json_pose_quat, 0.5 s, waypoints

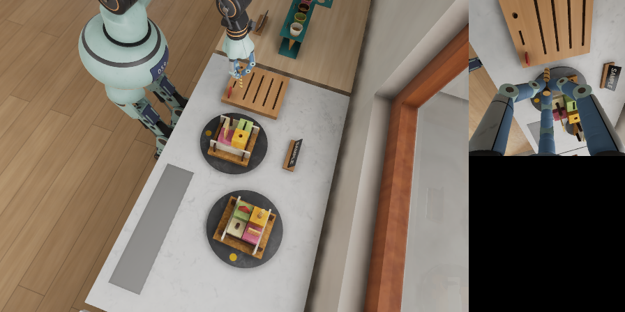R 407 -57 1000, 16 -2 -99, 76 -64 13, 5, tips 0 -11 146, 9 5 146, -9 5 146. Base. Camera 556 -676 1734, -8 40 -91, 94 34 7
{"arm": {"position": [0.407, -0.057, 1.000], "rotation": [0.043, 0.903, 0.423, 0.067], "gripper": 0.005, "thumb": [0.000, -0.011, 0.146], "index": [0.009, 0.005, 0.146], "middle": [-0.009, 0.005, 0.146]}, "base": [0.000, 0.000, 0.000]}

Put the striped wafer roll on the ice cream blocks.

{"arm": {"position": [0.454, -0.221, 1.032], "rotation": [0.139, 0.940, 0.276, 0.148], "gripper": 0.000, "thumb": [0.000, -0.003, 0.142], "index": [-0.001, 0.000, 0.140], "middle": [0.002, -0.001, 0.140]}}
